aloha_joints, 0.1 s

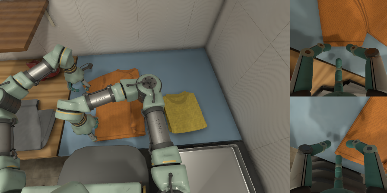R joints 92 -3 -87 110 -124 113 -17, 327 99 35, 0 0 -100, 5 -100 0, 43, tips 0 -29 146, 25 14 146, -25 15 146. L joints 90 30 -84 77 -131 118 -108, 587 188 35, 0 -1 -100, -44 -90 0, 43, tips 0 30 146, 26 -15 147, -25 -15 147. Torso joints 200. Base. Camera 93 -147 729, 52 -1 -86, -3 -100 0
[1.564, 0.518, -1.458, 1.347, -2.294, 2.055, -1.893, 0.30, 0.000, 0.030, 0.146, 0.026, -0.015, 0.147, -0.025, -0.015, 0.147, 1.609, -0.048, -1.515, 1.920, -2.162, 1.969, -0.299, 0.30, 0.000, -0.029, 0.146, 0.025, 0.014, 0.146, -0.025, 0.015, 0.146, 0.200, 0.000, 0.000, 0.000]

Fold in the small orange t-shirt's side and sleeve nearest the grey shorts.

[1.537, 0.515, -1.437, 1.346, -2.320, 2.058, -1.896, 0.30, 0.000, 0.030, 0.147, 0.026, -0.015, 0.147, -0.025, -0.015, 0.147, 1.593, -0.046, -1.529, 1.924, -2.176, 1.959, -0.292, 0.31, 0.000, -0.029, 0.146, 0.026, 0.015, 0.147, -0.026, 0.015, 0.147, 0.202, 0.000, 0.000, 0.000]
